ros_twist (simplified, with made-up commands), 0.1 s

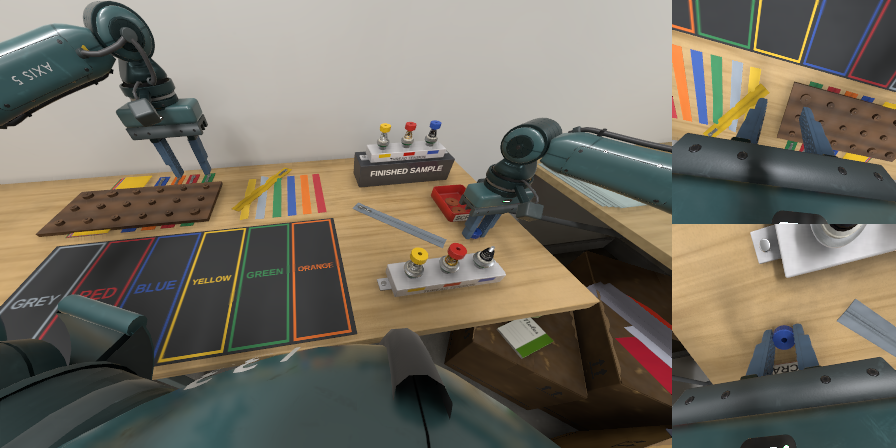R 520 -192 14, -1 -1 -100, -40 92 -1, 24. L 417 404 142, 0 -1 -100, -42 91 -1, 43. Base. Head 15 45. Camera 108 21 382, 68 18 -71, 26 -97 0

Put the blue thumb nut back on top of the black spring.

right_twist: {linear: {x: 0.000, y: 0.000, z: 0.114}, angular: {x: 0.00, y: 0.00, z: 0.00}}
right_gripper: {position: 0.000}
left_twist: {linear: {x: 0.000, y: 0.000, z: 0.000}, angular: {x: 0.00, y: 0.00, z: 0.00}}
left_gripper: {position: 0.043}
cmd_vel: {linear: {x: 0.000, y: 0.000}, angular: {z: 0.00}}
head: {pan: 0.00, tilt: 0.00}
